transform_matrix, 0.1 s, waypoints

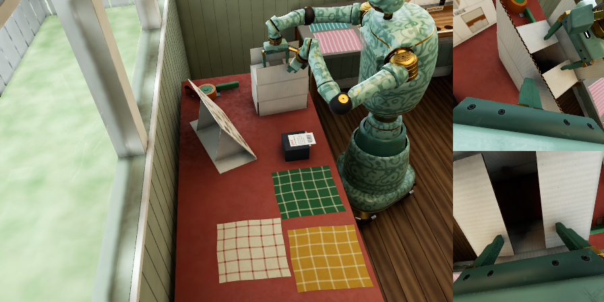R 562 -141 214, 0 0 -100, 99 14 0, 108. L 513 18 274, 36 -49 -80, -58 -79 22, 0. Base. Camera 744 1640 1353, 6 -72 -70, -99 3 -11
right matrix: -0.138 0.990 -0.002 0.562 0.990 0.138 0.003 -0.141 0.004 -0.002 -1.000 0.214; gripper: 0.108
left matrix: 0.733 -0.577 0.359 0.513 -0.380 -0.786 -0.488 0.018 0.563 0.221 -0.796 0.274; gripper: 0.000
base: 0.000 0.000 0.000

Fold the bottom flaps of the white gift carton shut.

right matrix: -0.146 0.989 -0.013 0.562 0.989 0.146 0.008 -0.142 0.010 -0.012 -1.000 0.206
left matrix: 0.740 -0.573 0.351 0.513 -0.384 -0.789 -0.479 0.017 0.552 0.220 -0.804 0.274
